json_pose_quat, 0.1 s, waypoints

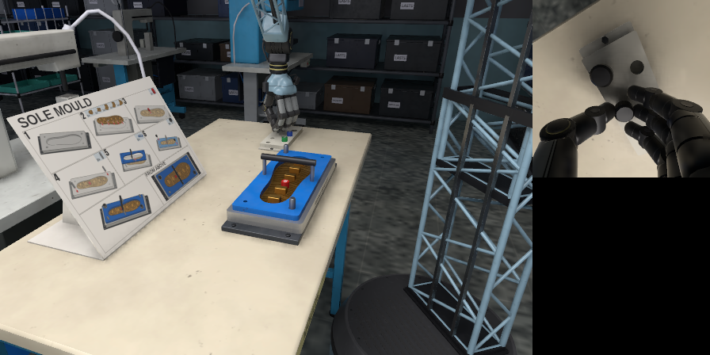R 392 -449 51, 0 -1 -100, -44 90 -1, 23, tips 0 -20 174, 30 17 176, 0 27 179, -30 17 176. Camera 773 834 454, -23 -88 -42, -97 26 0
{"arm": {"position": [0.392, -0.449, 0.051], "rotation": [0.002, 0.228, -0.974, 0.004], "gripper": 0.023, "thumb": [0.000, -0.020, 0.174], "index": [0.030, 0.017, 0.176], "middle": [0.000, 0.027, 0.179], "ring": [-0.030, 0.017, 0.176]}}

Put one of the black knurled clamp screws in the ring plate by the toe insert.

{"arm": {"position": [0.393, -0.448, 0.066], "rotation": [0.001, 0.226, -0.974, 0.004], "gripper": 0.009, "thumb": [0.000, -0.012, 0.172], "index": [0.030, 0.015, 0.176], "middle": [0.000, 0.014, 0.176], "ring": [-0.030, 0.016, 0.175]}}
